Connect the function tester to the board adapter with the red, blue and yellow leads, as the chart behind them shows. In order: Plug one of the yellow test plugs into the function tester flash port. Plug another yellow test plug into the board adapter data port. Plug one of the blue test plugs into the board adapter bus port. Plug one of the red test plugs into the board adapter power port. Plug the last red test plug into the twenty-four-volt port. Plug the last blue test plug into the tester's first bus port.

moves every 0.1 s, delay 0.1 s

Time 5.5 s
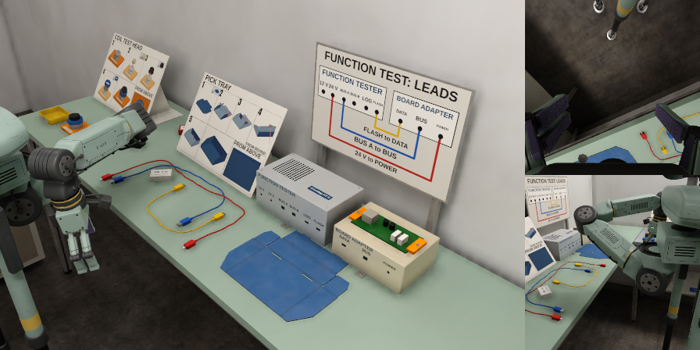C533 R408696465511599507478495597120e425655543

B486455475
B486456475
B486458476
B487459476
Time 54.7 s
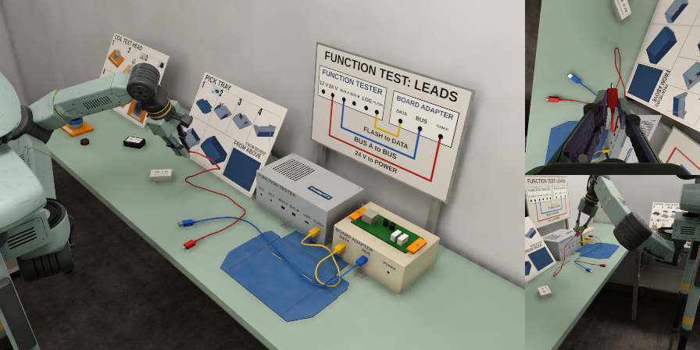C533 R450672550527591533543458580016e352652540

B502495500
B506487500
B510477500
B513470500
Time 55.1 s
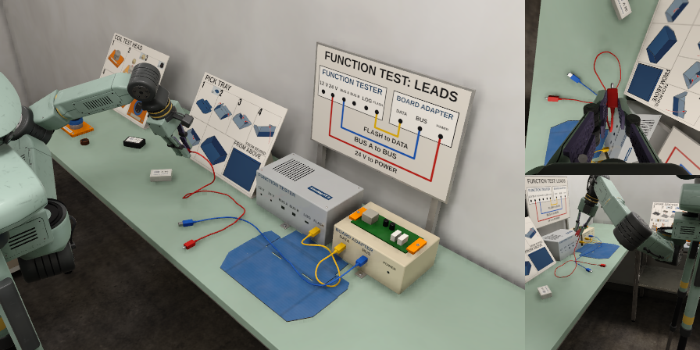C533 R453672548527591533543458580016e356652538

B516465500
B517463500
B515465500
B513470500
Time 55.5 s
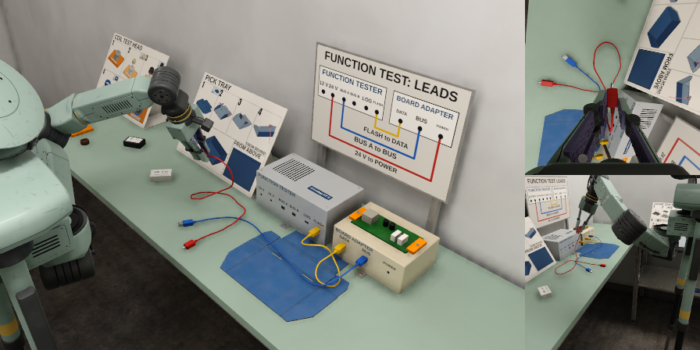C533 R468672542526591533543458580016e371652532

B509478500
B506488500
hold
hold
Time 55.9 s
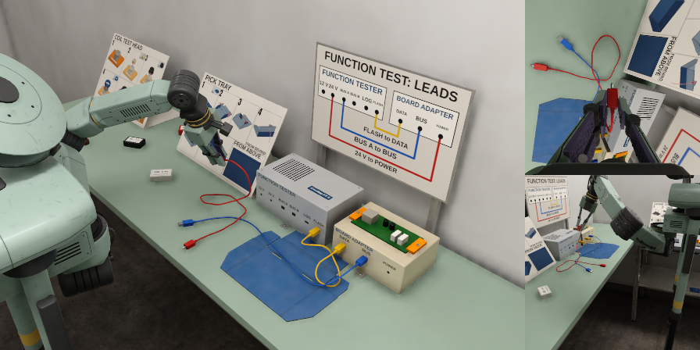C533 R476672538526591533543458580016e377652529

hold
hold
hold
hold
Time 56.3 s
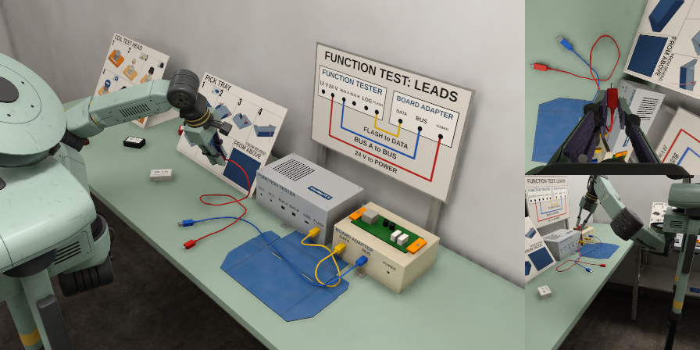C533 R475672539527591533543458580016e377652529

hold
R506500495500503501500
R513500490500506501500
R523500482501511502500
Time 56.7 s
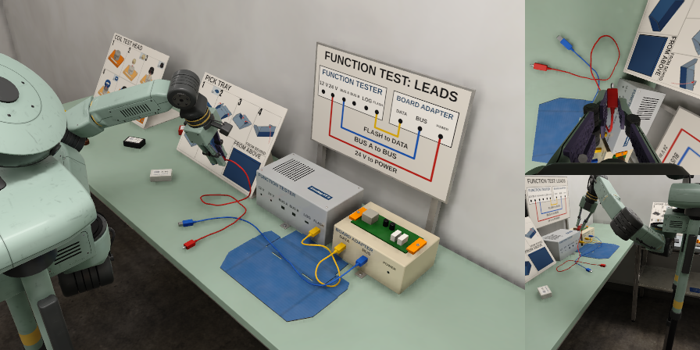C533 R477672538527591532545459579016e379651530

R532500474502516503500
R541500466503521504500
R546500463503524505500e552500510
R548499461504525504500e559506511
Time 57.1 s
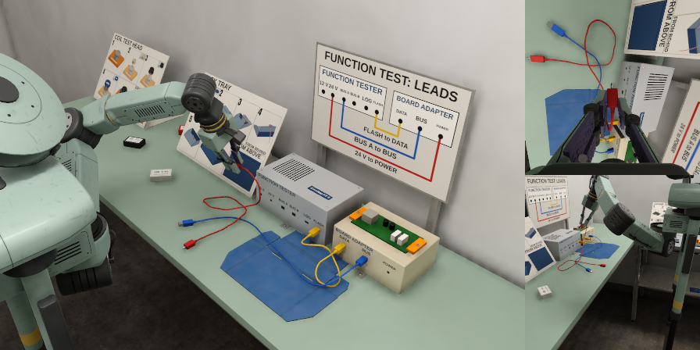C533 R491672527529591529565459564016e395649533

R551500460505526504500e560503505
R551500460506525504500
R550500460506525504500e556495491
R548499461507524504500e561505491
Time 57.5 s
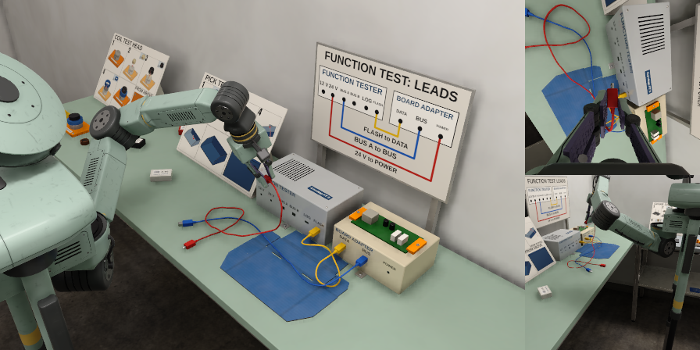C533 R511672510532592524586461534016e419648532

R549500461507524504500e562506487
R549501461508523505500e557499480
R548501461508523505500
R549504462509524505500
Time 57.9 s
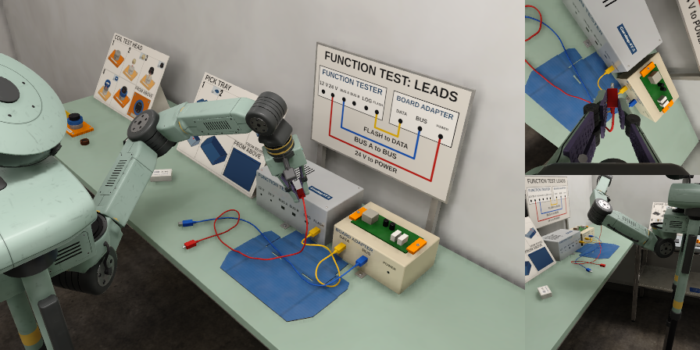C533 R531672494532592522594467500016e443649524

R550511463509524506500
R548519466509523506500
R545527469508523506500
R541536474508523507500
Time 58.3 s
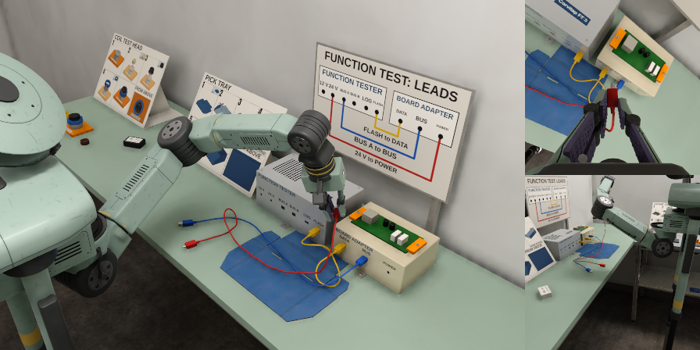C533 R551677479531592523591478465016e463650511

R537544479508523507500
R531550484508522507500
R527554489508521507500
R521552492506516506500
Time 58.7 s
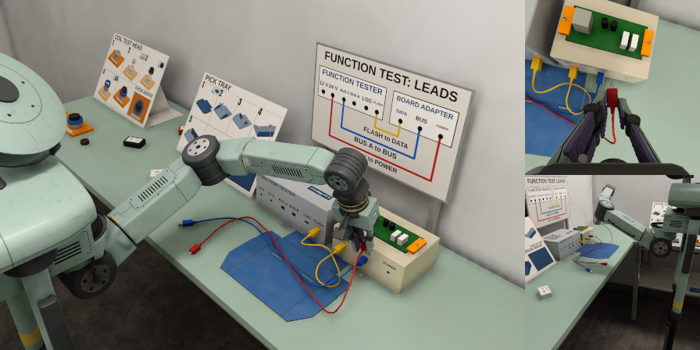C533 R565696470527593524577494436016e475659502

R517546495503510503500
R511533498501504501500
R507523500
R503511500
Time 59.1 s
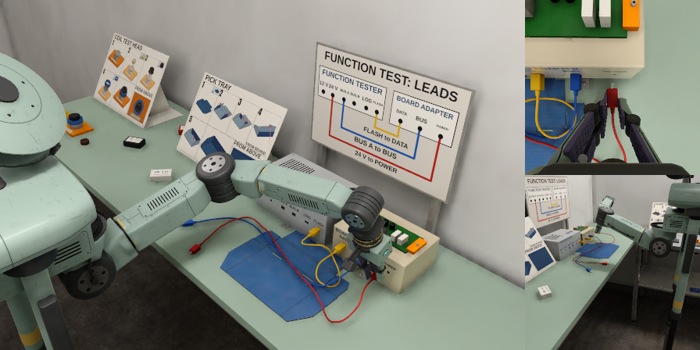C533 R572712468526593525568501427016e480666500

R501504500
hold
hold
hold
hold
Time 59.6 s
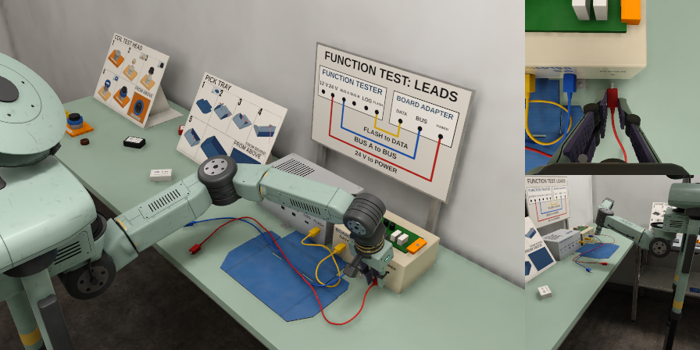C533 R572714468526593525568500427016e480666500

R502500502
R503500503
R504500504
R504500504
R505500505
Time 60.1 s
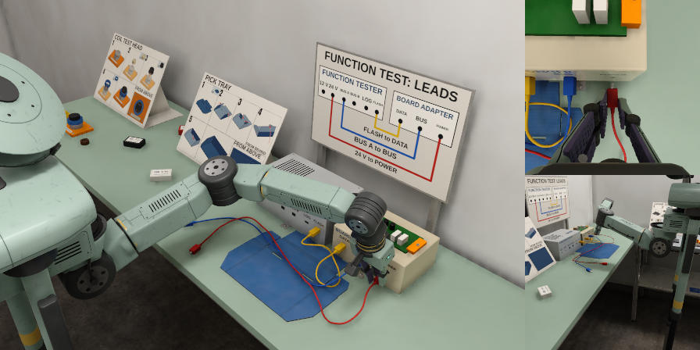C533 R573714469526593525568500427016e480667500

R504500504
R504500504
R504500504
R505500505
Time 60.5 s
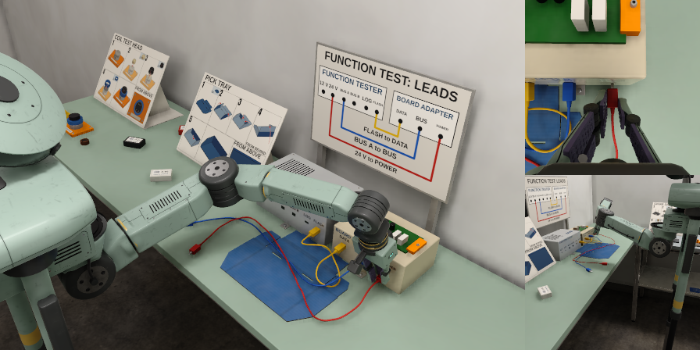C533 R575714470526594524568500427016e481667499

R505500506
R506500507
R506500507
R506500507501500498500
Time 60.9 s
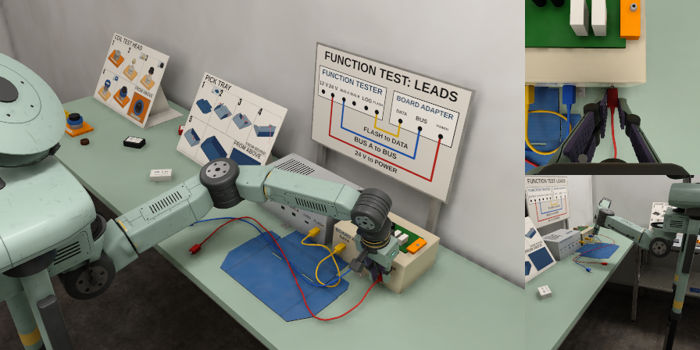C533 R576714471525594524568500427016e481668498

hold
hold
R501500502
R499500500
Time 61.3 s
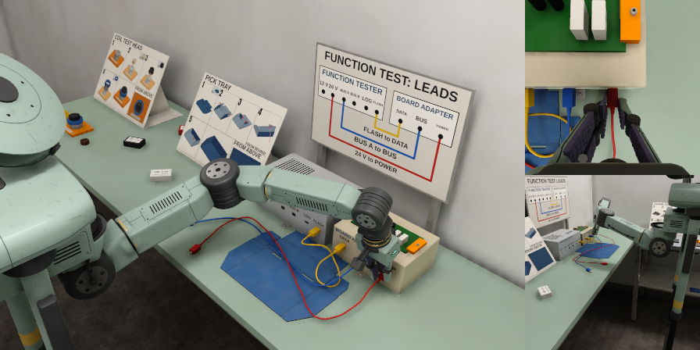C533 R576714472525594524568500427016e481668499

hold
R499500500
hold
hold
R499500500500500500510
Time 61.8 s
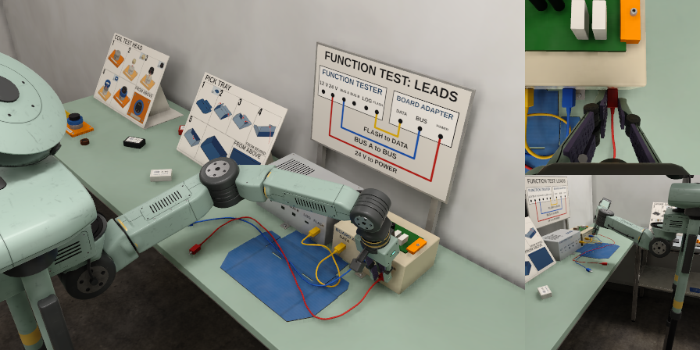C533 R576714472527593524568500427016e481667499

hold
hold
hold
hold
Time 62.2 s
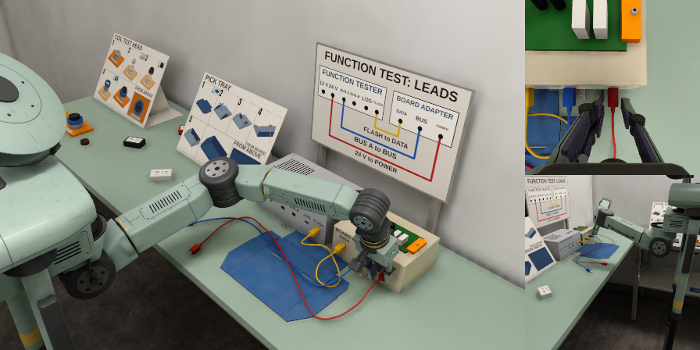C533 R576714472527593524568500427026e480667499

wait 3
R498493499500500500505
R493486499499498500500
R482480501496492499500e490493511
R471480506492484497500
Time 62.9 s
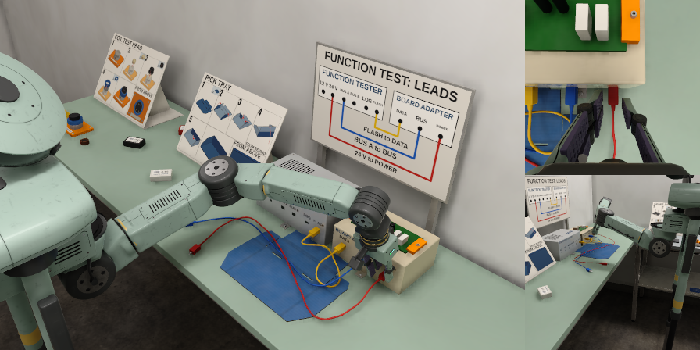C533 R574711471526593524570499428031e479665501

R463485511488475494500
R459492515484467492500
R458497517483462492500
R458500518483462492500
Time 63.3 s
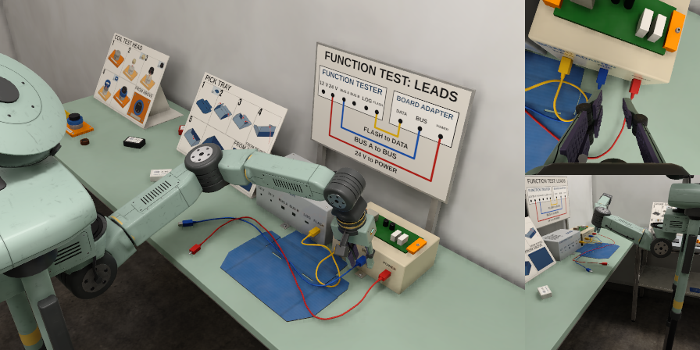C533 R559705476528595517590480461031e465664516

R458501518484462492500
R457501519484460493500
R458500519485460493500e460505527
R459500518486461493500
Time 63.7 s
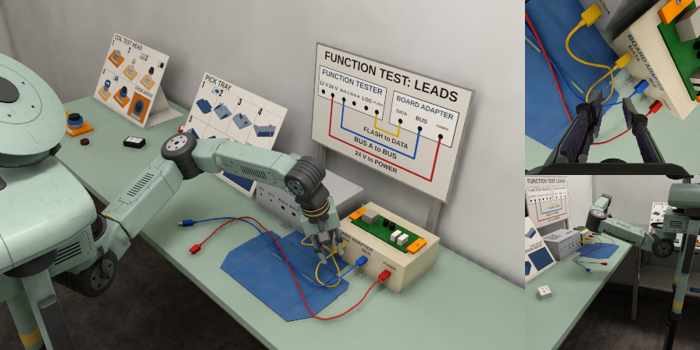C533 R542705484531594512592467519031e448665529

R458501519485460494500
R457501519485460495500
R457500519484460497500
R457500518484460498500
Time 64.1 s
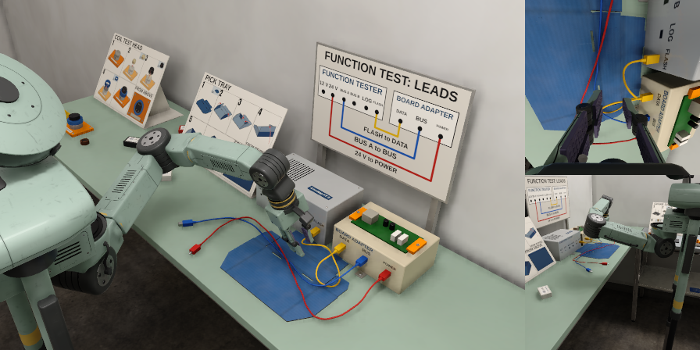C533 R524705491534593512564468571031e430666537

R458501518484461501500
R458501518484461503500
R457501519483460506500
R456500519482460508500
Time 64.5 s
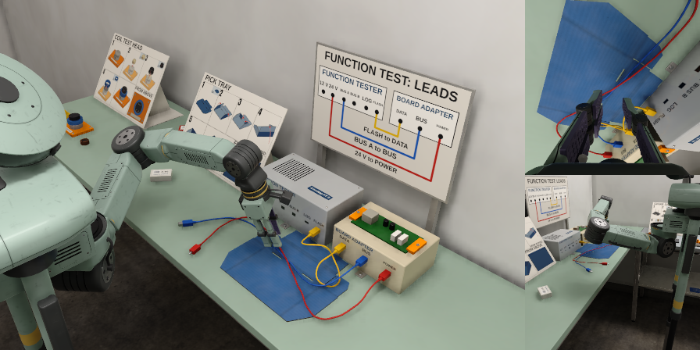C533 R507705499528596507516488598031e413667541

R456501518483462511500
R456501518483462515500
R456502518484464518500e473498498
R456503518485464520500e475498497
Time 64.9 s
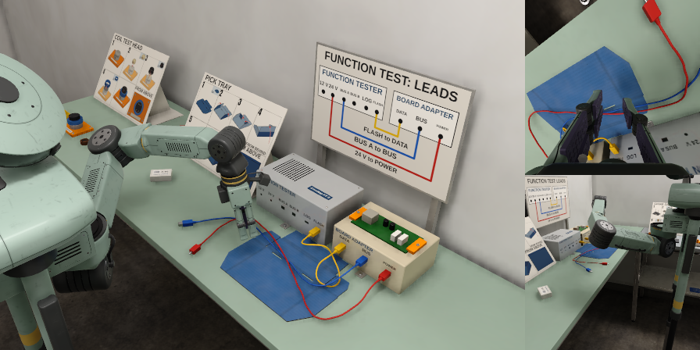C533 R489705506511599495463509593031e400667541

R456507517486465523500
R459511516487469524500
R461518516490476521500
R464522515494483515500
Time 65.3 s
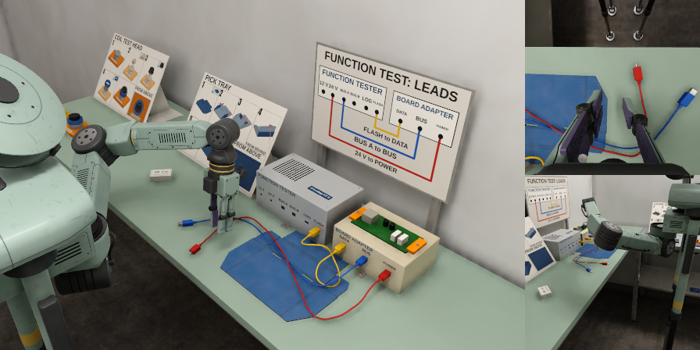C533 R472709513487596476423506564031e390667539

R473520511497491508500
R483515507
R493508503
hold
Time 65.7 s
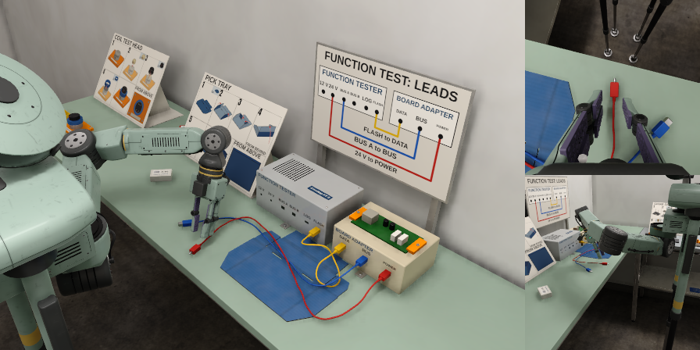C533 R462716517481593470416501555031e384670539

R500500500
hold
R500501500
R499503498
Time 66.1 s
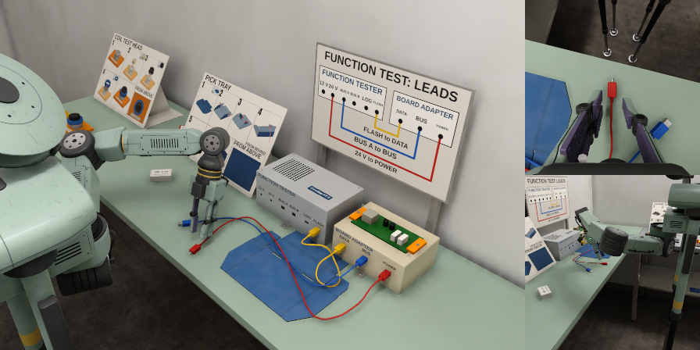C533 R462716517481593470416500555031e384669539

R497506495500501501500
R496511493
R497515493500502500500
R497516495
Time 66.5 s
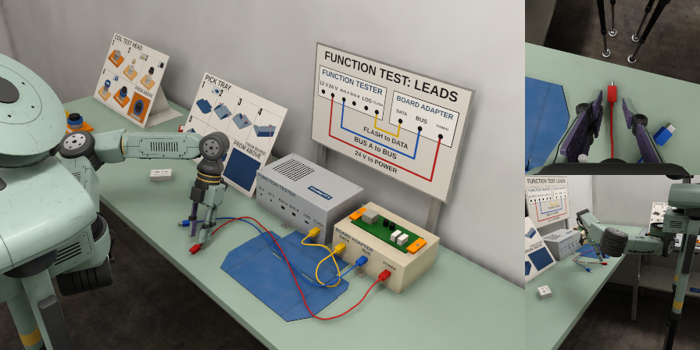C533 R461721514480593470417500556031e383671539

R498513497
R499509499
R500505500
R500502500
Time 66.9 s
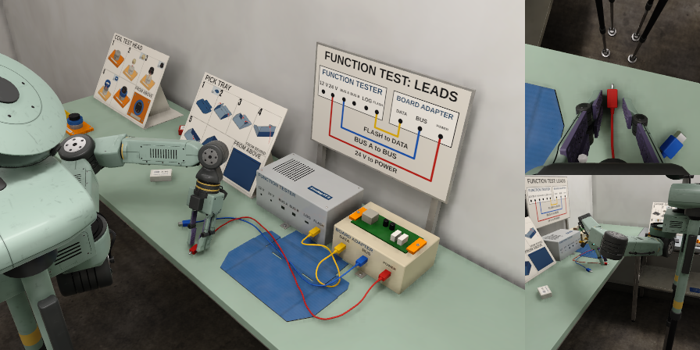C533 R460725514480593470418500557031e383673539

R500501500
hold
hold
R500500500500500500469
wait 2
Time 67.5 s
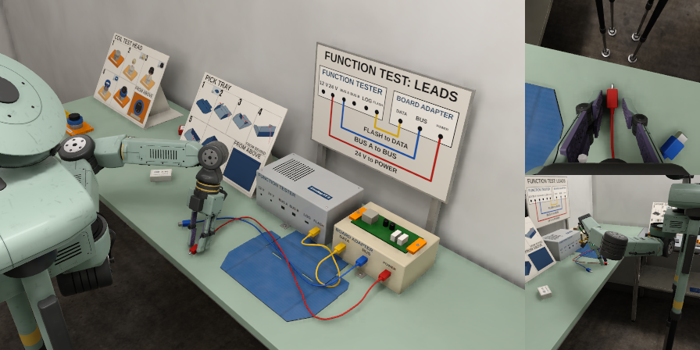C533 R460725514480593470418500557028e383673539

hold
hold
hold
hold
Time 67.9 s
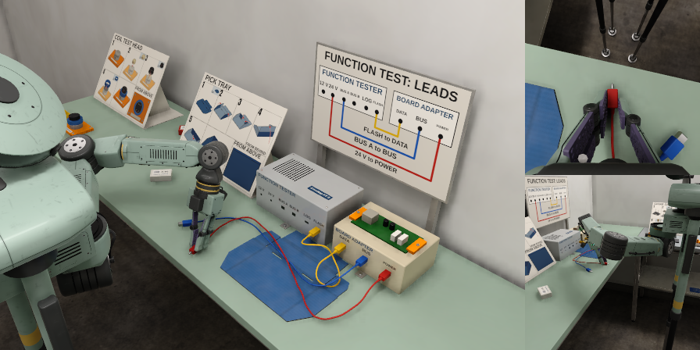C533 R460725514480593470418500557016e383673539

hold
hold
hold
R501493501
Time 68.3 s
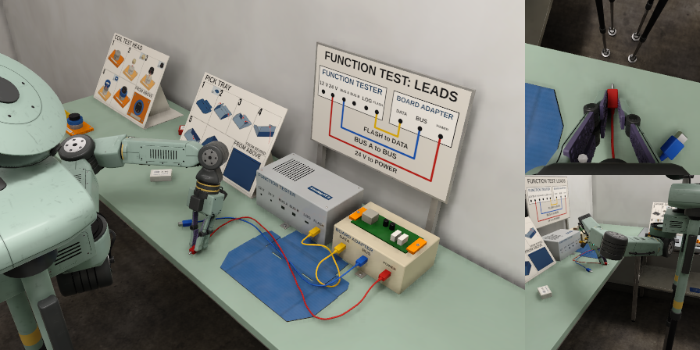C533 R460725514480593470418500557016e383673539

R502486502501502499500
R504479503505509493500e496483495
R505477503508518486500e488480491
R506475505512527482500e484486491
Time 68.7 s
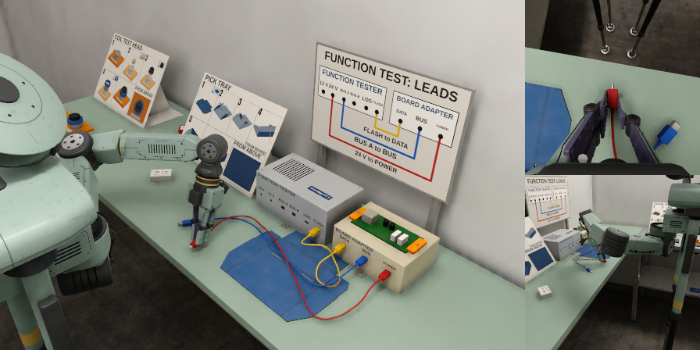C533 R462717515486597478425504566016e381667537

R508477506515533480500
R510478508517536482500
R512480509517536485500
R514482511517537489500
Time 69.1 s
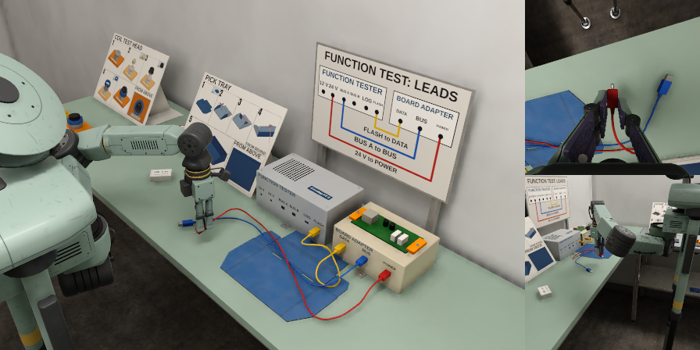C533 R466708518506600503467499594016e376668536

R516485512517538492500
R518488513517539496500
R519490514517540499500e503492499
R519493514516540502500e504488498
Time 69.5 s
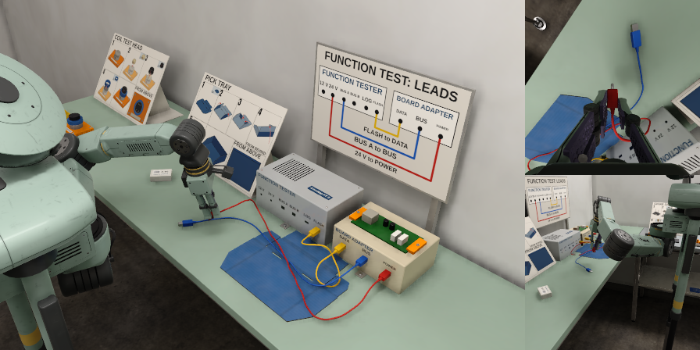C533 R473703523520596519520478595016e378670537

R520495515515541504500
R521498515513542506500
R520500515512541508500
R519500514511540510500
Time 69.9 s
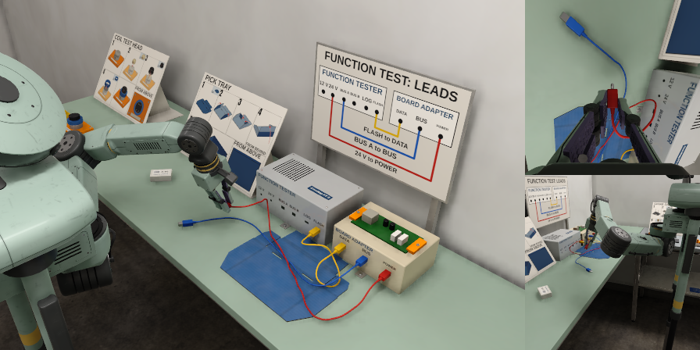C533 R481702529524594523570466563016e383670539

R519501514511541510500
R519502514510541510500
R519504514509541511500
R519506514509541511500
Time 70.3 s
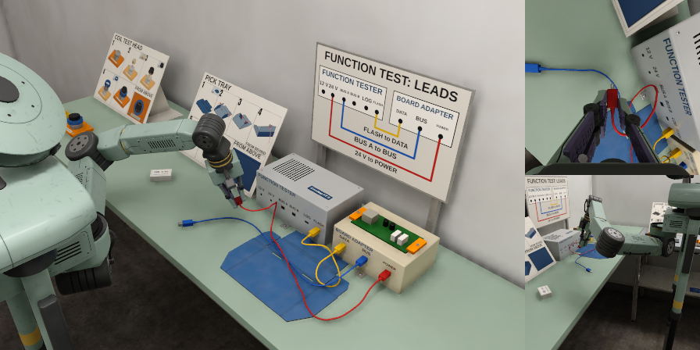C533 R489702535523595522596474508016e391672541

R519508513510541510500
R518510513511542509500
R516512513511540508500
R515515512512537506500
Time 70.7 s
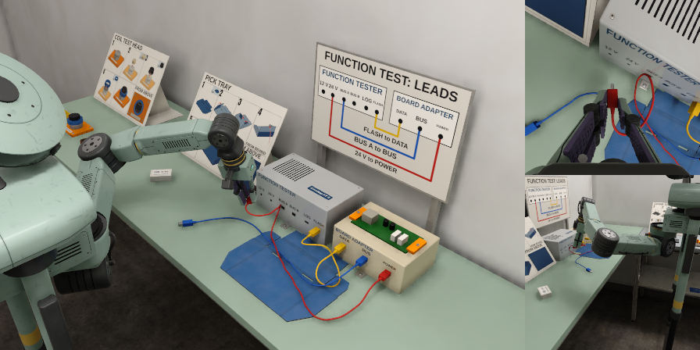C533 R496707541523595522586490451016e397674542

R513517511511530504500
R510517508507519502500
R507515506503509501500
R504509503
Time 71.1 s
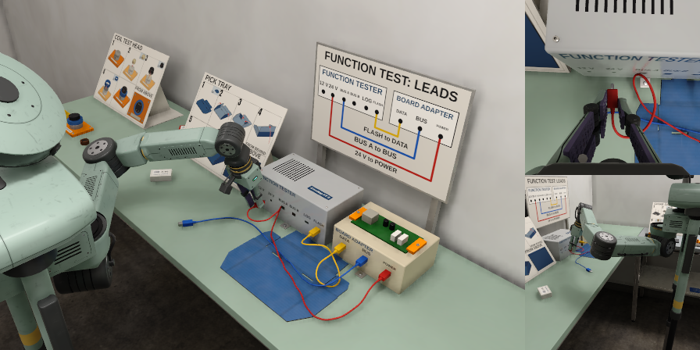C533 R501713544526593524568500427016e398678543

hold
hold
hold
R501499501
R503499502
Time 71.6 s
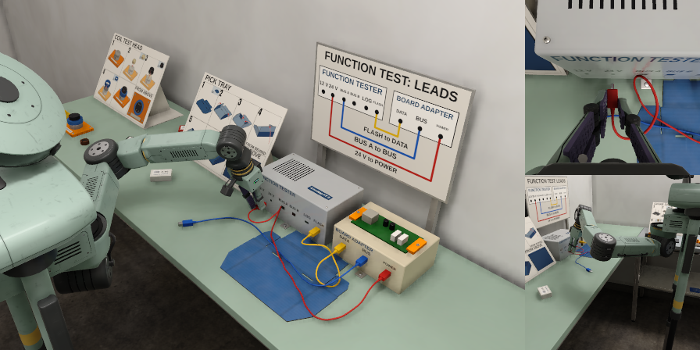C533 R501714545527593524568500427016e398679543

R504500503
R504500504
R504500504
R504500504
